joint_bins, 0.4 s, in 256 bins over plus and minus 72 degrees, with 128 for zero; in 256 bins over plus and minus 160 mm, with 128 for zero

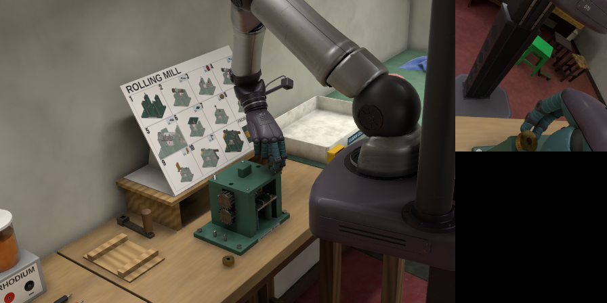R joints 13 57 -28 88 -156 -82 -10, 386 -202 161, -3 0 -100, -76 64 2, 18, tips 15 31 124, 24 64 125, 6 63 125, -10 43 56, -22 42 51. Torso joints 858. Camera -195 950 798, 48 -77 -42, -86 -50 -6

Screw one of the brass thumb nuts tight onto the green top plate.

136 126 119 140 168 131 159 8 128 127 129 128 128 128 128 129 129 128 128 128 128 128 128 128
